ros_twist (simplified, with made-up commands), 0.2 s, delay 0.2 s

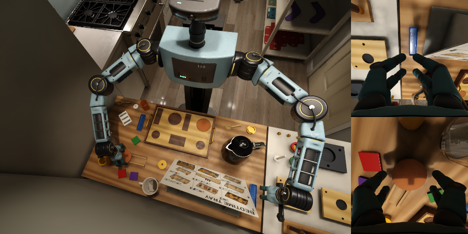R 543 -348 55, 0 0 -100, -87 -50 0, 90, tips 19 -53 131, 19 53 131, -19 54 131, -19 -53 131. L 544 452 163, 0 0 -100, 3 -100 0, 12, tips 19 14 131, 19 -15 131, -19 -15 131, -19 15 131. Base. Camera 601 100 1035, -36 -18 -92, -26 96 -9

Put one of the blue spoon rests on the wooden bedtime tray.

right_twist: {linear: {x: 0.000, y: 0.000, z: 0.000}, angular: {x: 0.00, y: 0.00, z: 0.00}}
right_gripper: {position: 0.090}
right_thumb: {thumb_x: 0.000, thumb_y: 0.000, thumb_z: 0.000}
right_index: {index_x: 0.000, index_y: 0.000, index_z: 0.000}
right_middle: {middle_x: 0.000, middle_y: 0.000, middle_z: 0.000}
right_ring: {ring_x: 0.000, ring_y: 0.000, ring_z: 0.000}
left_twist: {linear: {x: 0.001, y: -0.006, z: -0.103}, angular: {x: 0.00, y: 0.00, z: 0.00}}
left_gripper: {position: 0.013}
left_thumb: {thumb_x: 0.000, thumb_y: 0.000, thumb_z: 0.000}
left_index: {index_x: 0.000, index_y: 0.000, index_z: 0.000}
left_middle: {middle_x: 0.000, middle_y: 0.000, middle_z: 0.000}
left_ring: {ring_x: 0.000, ring_y: 0.000, ring_z: 0.000}
cmd_vel: {linear: {x: 0.000, y: 0.000}, angular: {z: 0.00}}
